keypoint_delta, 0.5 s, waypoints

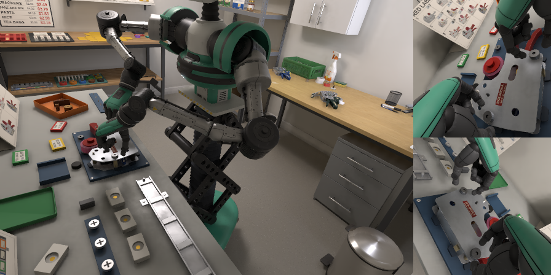R -270 472 823, 1 100 1, -48 1 -88, 17, tips 15 25 124, 15 69 125, 6 44 74, -10 40 66, -21 39 60. L -245 471 666, 0 100 -1, 98 0 -21, 24, tips 15 -20 125, 15 -74 126, 7 -44 74, -10 -40 66, -21 -39 60. Base. Camera 537, 5 51 86, 100 -10 0

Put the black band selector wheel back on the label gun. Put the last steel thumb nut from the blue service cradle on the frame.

R427483494495499495506499500t500500500i500500500m500500499r500500500l500500500 L437476497500500488498500511t500501500i500500500m499500500l500500500
